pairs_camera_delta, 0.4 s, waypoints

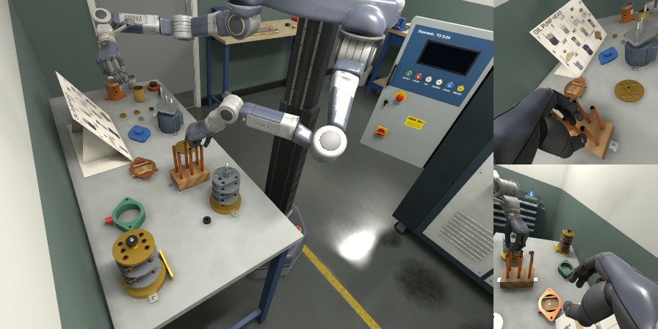R -461 -321 1011, 29 84 45, 9 45 -89, 30, tips 15 24 124, 24 70 125, 6 69 125, -10 40 66, -21 39 60. L -169 -76 991, -5 56 82, 99 13 -3, 19, tips 15 -30 124, 24 -64 125, 6 -64 125, -10 -40 66, -22 -39 60. Base. Camera 1613, 8 -75 -66

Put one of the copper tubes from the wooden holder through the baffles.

R: position x=+0 y=+0 z=+0 grip=-1 thumb thumb_x=+0 thumb_y=+0 thumb_z=+0 index index_x=+0 index_y=+0 index_z=+0 middle middle_x=+0 middle_y=+0 middle_z=+0 ring ring_x=+0 ring_y=+0 ring_z=+0 little little_x=+0 little_y=+0 little_z=+0 | L: position x=-2 y=+10 z=+14 rotation rx=+0.0 ry=-0.1 rz=-0.1 grip=-1 thumb thumb_x=+0 thumb_y=+0 thumb_z=+0 index index_x=+0 index_y=+0 index_z=+0 middle middle_x=+0 middle_y=+1 middle_z=+0 ring ring_x=+0 ring_y=+0 ring_z=+0 little little_x=+0 little_y=+1 little_z=+0 | base forward=+0 left=+0 turn_left=+0.0
